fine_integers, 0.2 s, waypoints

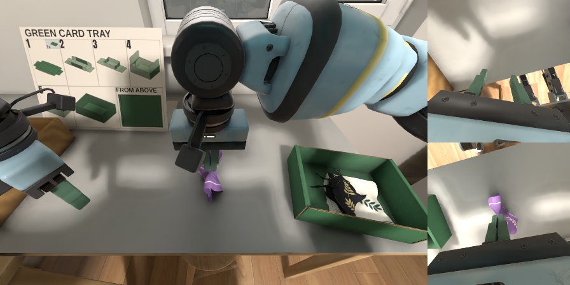R 439 6 883, 5 0 -100, -1 100 0, 2. L 377 252 883, -1 -1 -100, -50 -87 2, 50. Base. Head 0 46. Camera 242 0 1148, 70 0 -72, 0 -100 0
43870,630,88342,-188,30954,-6,168,37744,25190,88269,30217,-8009,-37,5035,0,0,0,-10,7986

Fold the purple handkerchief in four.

43481,631,87905,-64,31286,-19,333,37733,25187,88269,30217,-8011,-38,5035,0,-12,-1,-10,7978
